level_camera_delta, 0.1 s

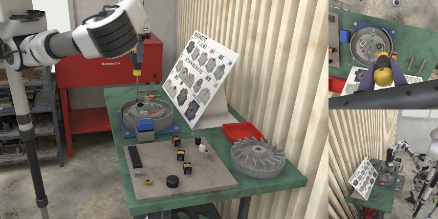R -91 299 1050, 2 100 1, -63 0 77, 31. Base. Camera 519, 1 43 90, 100 -2 0

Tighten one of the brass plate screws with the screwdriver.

R500508500500490500493 B500500500
